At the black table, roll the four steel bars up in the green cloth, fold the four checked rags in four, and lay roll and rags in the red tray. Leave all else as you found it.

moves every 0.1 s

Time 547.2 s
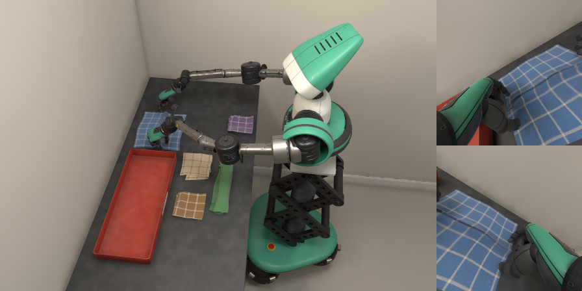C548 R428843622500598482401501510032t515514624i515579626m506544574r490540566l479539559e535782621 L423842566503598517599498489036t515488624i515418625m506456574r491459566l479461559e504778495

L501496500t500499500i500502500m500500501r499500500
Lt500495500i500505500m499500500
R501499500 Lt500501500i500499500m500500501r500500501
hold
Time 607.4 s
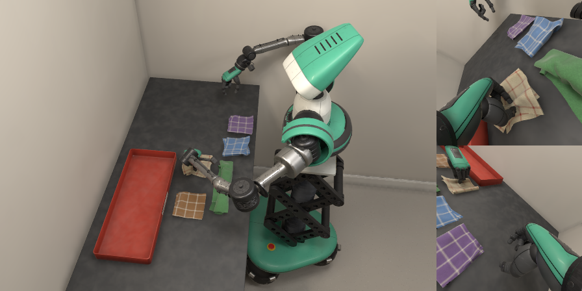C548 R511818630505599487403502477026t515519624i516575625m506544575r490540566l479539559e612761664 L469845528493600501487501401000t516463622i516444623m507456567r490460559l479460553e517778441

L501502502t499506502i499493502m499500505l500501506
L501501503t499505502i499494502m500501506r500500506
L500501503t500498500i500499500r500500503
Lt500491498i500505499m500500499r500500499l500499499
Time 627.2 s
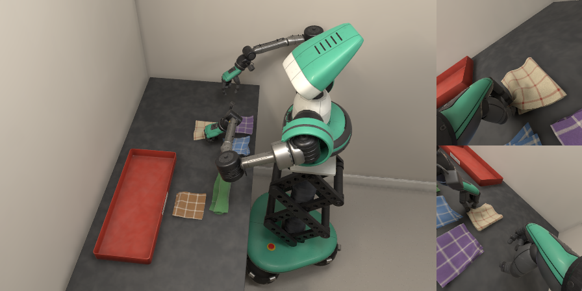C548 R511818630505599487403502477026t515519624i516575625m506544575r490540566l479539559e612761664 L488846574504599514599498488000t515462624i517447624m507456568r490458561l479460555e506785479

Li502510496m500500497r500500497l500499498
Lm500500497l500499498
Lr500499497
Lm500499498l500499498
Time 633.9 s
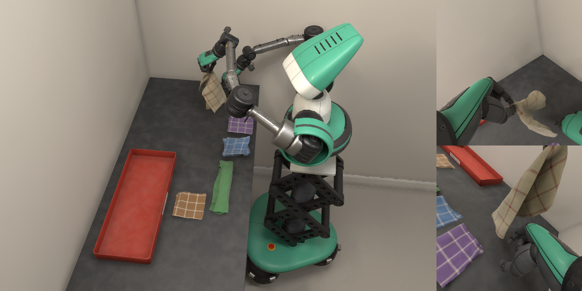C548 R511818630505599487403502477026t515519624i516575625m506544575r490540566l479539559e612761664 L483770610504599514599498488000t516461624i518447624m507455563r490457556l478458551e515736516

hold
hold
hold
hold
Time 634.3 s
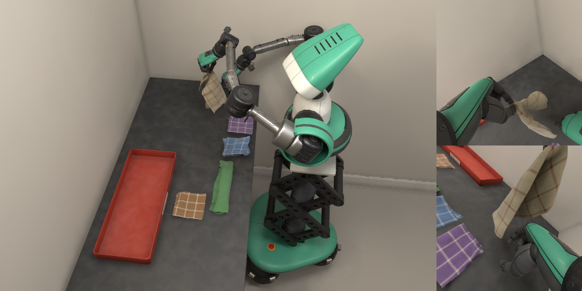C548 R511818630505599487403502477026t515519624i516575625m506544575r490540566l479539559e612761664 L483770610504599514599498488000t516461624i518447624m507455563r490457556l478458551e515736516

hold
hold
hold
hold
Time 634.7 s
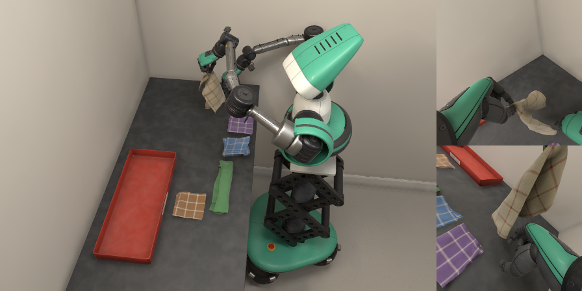C548 R511818630505599487403502477026t515519624i516575625m506544575r490540566l479539559e612761664 L483770610504599514599498488000t516461624i518447624m507455563r490457556l478458551e515736516

hold
hold
hold
hold
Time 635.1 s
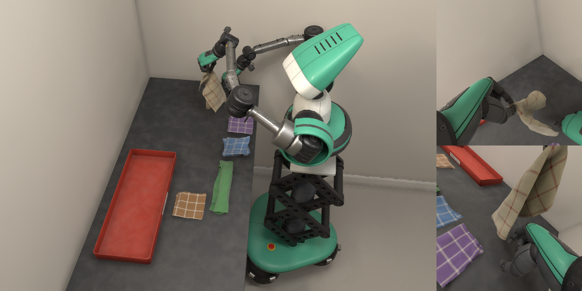C548 R511818630505599487403502477026t515519624i516575625m506544575r490540566l479539559e612761664 L483770610504599514599498488000t516461624i518447624m507455563r490457556l478458551e515736516

hold
hold
hold
hold
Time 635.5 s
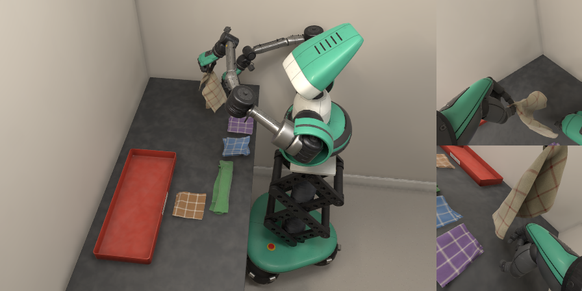C548 R511818630505599487403502477026t515519624i516575625m506544575r490540566l479539559e612761664 L483770610504599514599498488000t516461624i518447624m507455563r490457556l478458551e515736516

hold
hold
hold
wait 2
L497501501
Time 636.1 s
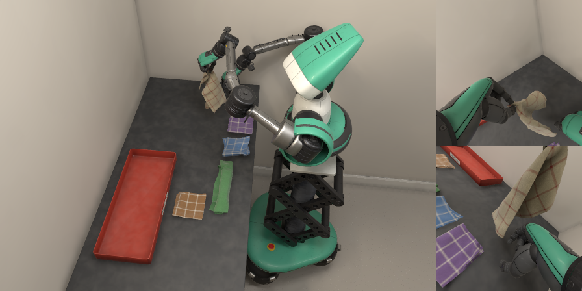C548 R511818630505599487403502477026t515519624i516575625m506544575r490540566l479539559e612761664 L483770610504599514599498488000t516461624i518447624m507455563r490457556l478458551e515736516

L493502503
L487505507
L481507509
L477510511
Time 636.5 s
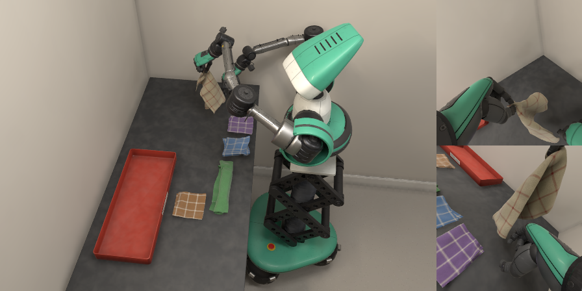C548 R511818630505599487403502477026t515519624i516575625m506544575r490540566l479539559e612761664 L479772612504599513599498488000t516461624i518447624m507455563r490457556l478458551e516738519

L475511511
L480513507
L485516501501500501500
L493520492502500501500
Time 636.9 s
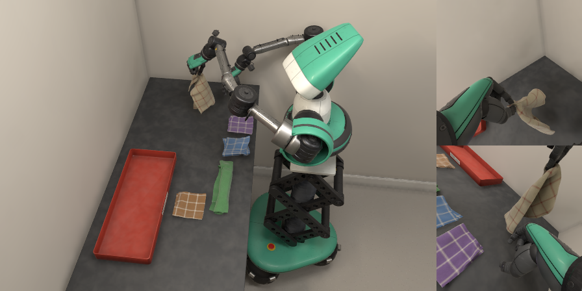C548 R511818630505599487403502477026t515519624i516575625m506544575r490540566l479539559e612761664 L470778615504599514599498488000t516461624i518447624m507455563r490457556l478458551e518743524

L499523485
L504525480502500500500e480505469
L506527478502500500500e483503469
L507528476e484507469
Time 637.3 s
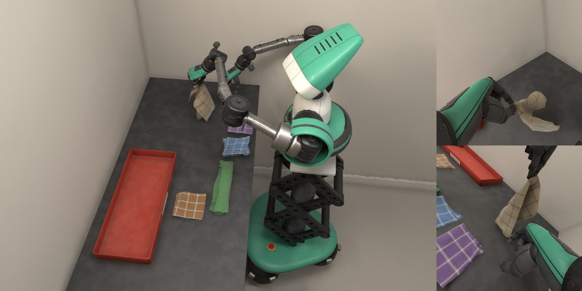C548 R511818630505599487403502477026t515519624i516575625m506544575r490540566l479539559e612761664 L471788607503599517599499488000t516461624i518447624m507455563r490457556l478458551e511745513

L508528475501500499500e486509469
L508529475501500499500e488509471
L508527475502500499500
L508530475
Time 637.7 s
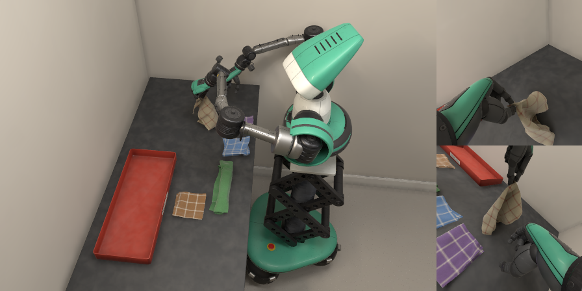C548 R511819630505599487403502477026t515519624i516575625m506544575r490540566l479539559e612761664 L474800597504598519599499488000t516461624i518447624m507455563r490457556l478458551e506749501

L507528475501500499500
L507529476502500499500
L507528476
L507528475502500500500
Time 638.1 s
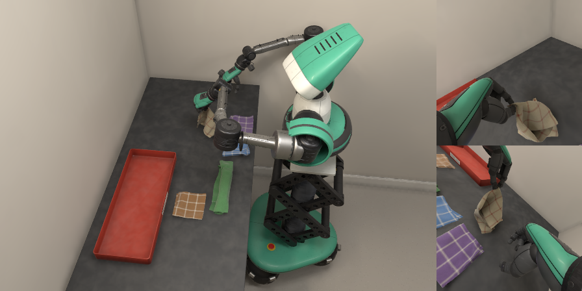C548 R511818630505599487403502477026t515519624i516575625m506544575r490540566l479539559e612761664 L477811588504598521599499488000t516461624i518447624m507455563r490457556l478458551e503754490

L507527476502500500500e498508476
L507527476502500499500
L507526476
L507527475502500499500
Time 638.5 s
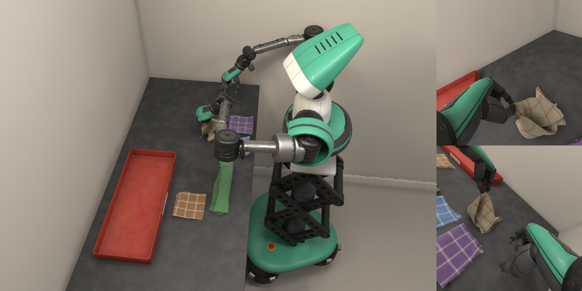C548 R511818630505599487403502477026t515519624i516575625m506544575r490540566l479539559e612760664 L480822578505597524599498488000t516461624i518447624m507455563r490457556l478458551e502758481

L506527476
L506526476502500500500
L506525477502500500500e503511478
L506522478502500499500e503507479
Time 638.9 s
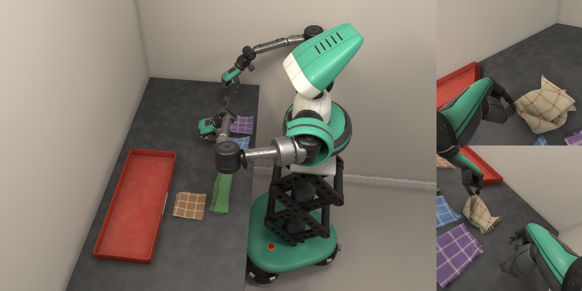C548 R511818630505599487403502477026t515519624i516575625m506544575r490540566l479539559e612760664 L482832569505596527599498488000t516461624i518447624m507455563r490457556l478458551e503763471

L506519480502500499500
L506517481
L505515482502500500500
L504514483
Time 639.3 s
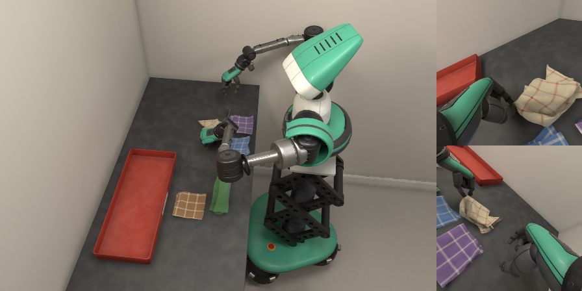C548 R511818630505599487403502477026t515519624i516575625m506544575r490540566l479539559e612761664 L485839562505595529599498488000t516461624i518447624m507455563r490457556l478458551e505766464

L504512486501500500500
L503509490501500500500
L502506493
hold
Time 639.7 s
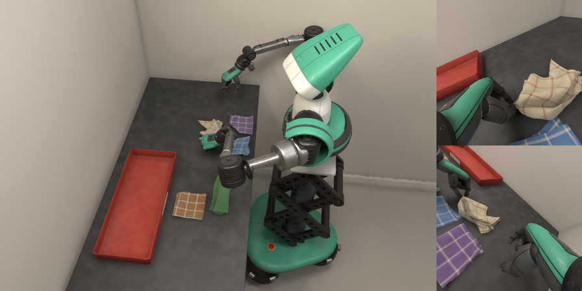C548 R511818630505599487403502477026t515519624i516575625m506544575r490540566l479539559e612761664 L485842558505595530599498488000t516461624i518447624m507455563r490457556l478458551e506769459

hold
hold
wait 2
R498501498500498501500
R495502496501496501500
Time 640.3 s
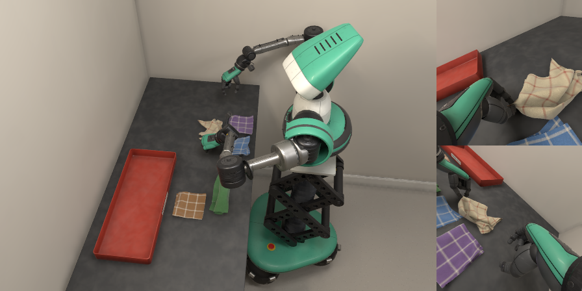C548 R510818630505599487403502477026t515519624i516575625m506544575r490540566l479539559e612761664 L485842558505595530599498488000t516461624i518447624m507455563r490457556l478458551e506769459

R490504492501493501500
R486505489502489501500
R482507485502486501500
R480507483503483502500e470513502
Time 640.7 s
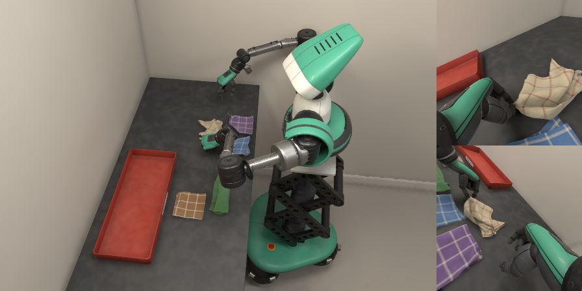C548 R504821625505599490408501461026t515519624i516575625m506544575r490540566l479539559e605765665 L485842558505595530599498488000t516461624i518447624m507455563r490457556l478458551e506769459

R478508481503482503500
R478507482504482503500
R479510481503482502500
R478508482503482502500
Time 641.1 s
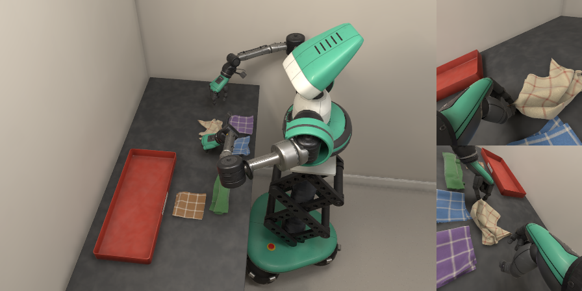C548 R497824619504600495419501442026t515519624i516575625m506544575r490540566l479539559e592771664 L486842558505595530599498488000t516461624i518447624m507455563r490457556l478458551e506768459

R477509482503482502500
R478509482504483503500
R478510482503483503500
R479512483503483504500
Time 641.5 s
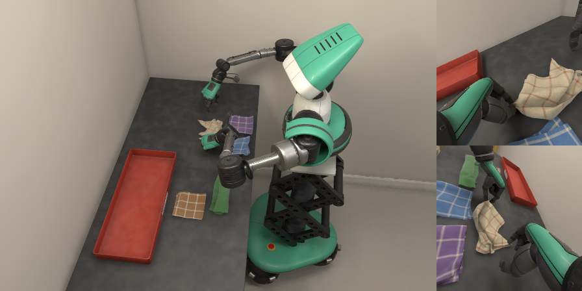C548 R486829611501600501438501422026t515519624i516575625m506544575r490540566l479539559e578776661 L485842558505595530599498488000t516461624i518447624m507455563r490457556l478458551e506768459

R479514484503484505500
R479516484504485505500
R481515486503487505500
R484513488503488505500
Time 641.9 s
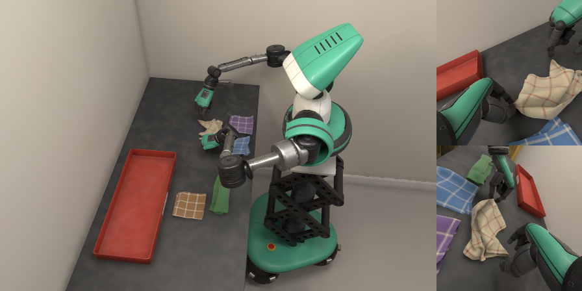C548 R478835605494600504455501411026t515519624i516575625m506544575r490540566l479539559e568781655 L485842558505595530599498488000t516461624i518447624m507455563r490457556l478458551e506768459

R489510492502492504500
R493506494501495502500
R497503497500498501500
R499500499500499501500
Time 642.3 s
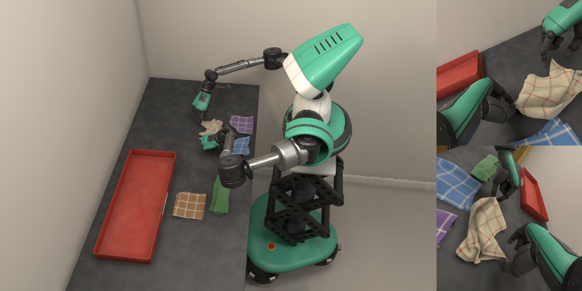C548 R475837603492599505461502408026t515519624i516575625m506544575r490540566l479539559e564783653 L485842558505595530599498488000t516461624i518447624m507455563r490457556l478458551e506768459

hold
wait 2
R500501500
R500504500
R500507500
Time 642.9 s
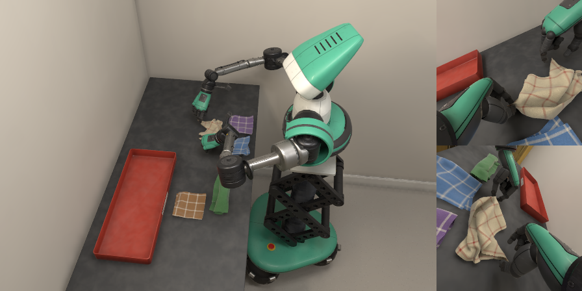C548 R475837603491599505461501408026t515519624i516575625m506544575r490540566l479539559e564783653 L485842558505595530599498488000t516461624i518447624m507455563r490457556l478458551e506768459

R500510500
R500513500
R499515500
R499514500
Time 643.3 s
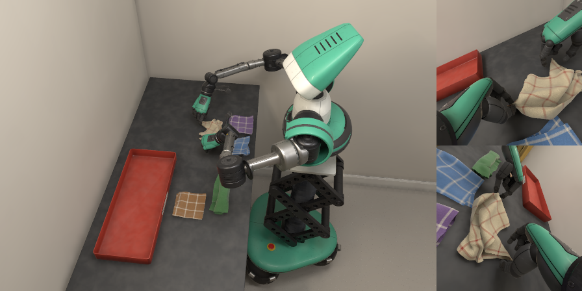C548 R475843604491599505461501408026t515519624i516575625m506544575r490540566l479539559e564785652 L485842558505595530599498488000t516461624i518447624m507455563r490457556l478458551e506768459

R500513500
R500510500
R500506500
Ri499501500
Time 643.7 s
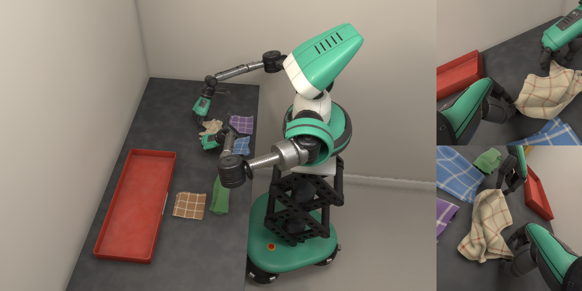C548 R475846603491599505461501408025t515519624i516574625m506544575r490540566l479539559e563787651 L486842558505595530599498488000t516461624i518447624m507455563r490457556l478458551e506768459

L500500500
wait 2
Rt500501500i500499500
Rt500507499i500494499m500500498r500500499l500500499
Rt501514498i501487498m500500497r500500497l500500497
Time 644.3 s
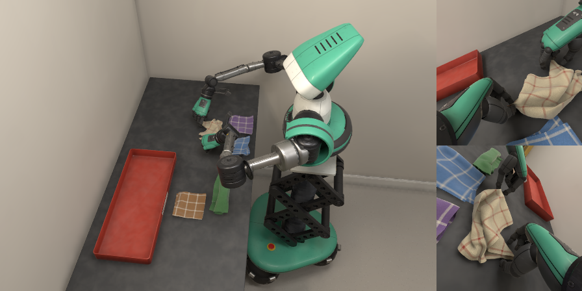C548 R475846603491599505461501408023t515521624i515574625m506544574r490540566l479539559e564787651 L486842558505595530599498488000t516461624i518447624m507455563r490457556l478458551e506769459

Rt501517497i502483497m500500497
Rt501514497i502485497m500500497r500500497l501500497
Rt500502500i500496500m500500497r500500497
Rt499496502i499503502m500500497l501501498
